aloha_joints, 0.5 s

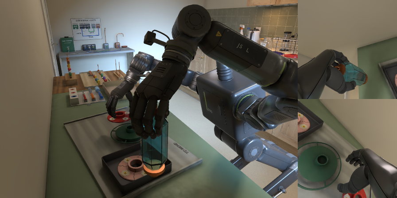R joints 128 33 -89 104 -100 77 -122, 558 -62 941, 0 0 -100, 96 27 1, 68, tips 15 5 124, 21 88 125, 4 89 126, -12 89 122, -28 91 109. L joints 158 48 -110 75 88 -94 47, 578 385 1112, 0 0 -100, -89 -47 0, 51, tips 16 -15 124, 21 -82 125, 4 -81 125, -13 -75 122, -28 -77 109. Torso joints 119. Base. Camera 713 766 1332, -29 -88 -37, -95 32 -2
[2.752, 0.841, -1.917, 1.309, 1.538, -1.642, 0.818, 0.54, 0.016, -0.015, 0.124, 0.021, -0.082, 0.125, 0.004, -0.081, 0.125, -0.013, -0.075, 0.122, -0.028, -0.077, 0.109, 2.230, 0.581, -1.555, 1.817, -1.744, 1.344, -2.129, 0.71, 0.015, 0.005, 0.124, 0.021, 0.088, 0.125, 0.004, 0.089, 0.126, -0.012, 0.089, 0.122, -0.028, 0.091, 0.109, 0.119, 0.000, 0.000, 0.000]

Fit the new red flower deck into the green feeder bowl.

[2.742, 0.841, -1.920, 1.311, 1.536, -1.636, 0.821, 0.38, 0.017, -0.037, 0.120, 0.020, -0.067, 0.123, 0.004, -0.073, 0.124, -0.013, -0.075, 0.122, -0.028, -0.076, 0.109, 2.220, 0.835, -1.559, 1.924, -1.749, 1.366, -2.196, 0.71, 0.015, 0.005, 0.124, 0.021, 0.087, 0.125, 0.004, 0.089, 0.126, -0.012, 0.089, 0.122, -0.028, 0.091, 0.108, 0.122, 0.000, 0.000, 0.000]
